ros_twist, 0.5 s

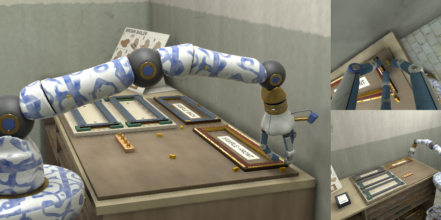R 772 -18 57, 28 15 -95, -84 -45 -32, 25, tips 0 -20 147, 18 10 147, -18 10 146. Base. Camera 47 -1295 554, 28 93 -25, 96 -29 0

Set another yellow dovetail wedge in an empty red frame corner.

twist: {linear: {x: 0.001, y: 0.003, z: -0.015}, angular: {x: 0.00, y: 0.01, z: -0.02}}
gripper: {position: 0.025}
thumb: {thumb_x: 0.000, thumb_y: 0.000, thumb_z: 0.000}
index: {index_x: 0.000, index_y: 0.000, index_z: 0.000}
middle: {middle_x: 0.000, middle_y: 0.000, middle_z: 0.000}
cmd_vel: {linear: {x: 0.000, y: 0.000}, angular: {z: 0.000}}
